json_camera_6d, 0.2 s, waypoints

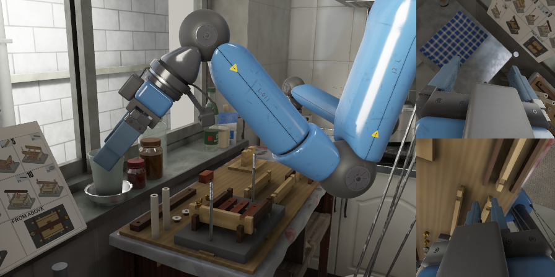R 285 45 1342, -1 97 24, 100 1 3, 22. L -150 16 591, -65 75 12, -11 -24 96, 94. Base. Camera 496, 1 -97 -24
{"right": {"position": [0.285, 0.045, 1.342], "rotation": [-0.026, -0.242, 0.970, 1.000, 0.006, 0.028], "gripper": 0.022}, "left": {"position": [-0.150, 0.016, 0.591], "rotation": [-0.756, -0.610, -0.239, -0.109, -0.243, 0.964], "gripper": 0.094}, "base": [0.000, 0.000, 0.000]}

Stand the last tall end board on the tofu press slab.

{"right": {"position": [0.325, 0.041, 1.389], "rotation": [0.200, -0.235, 0.951, 0.980, 0.054, -0.192], "gripper": 0.022}, "left": {"position": [-0.150, 0.016, 0.591], "rotation": [-0.756, -0.610, -0.239, -0.109, -0.242, 0.964], "gripper": 0.094}, "base": [0.000, 0.000, 0.000]}
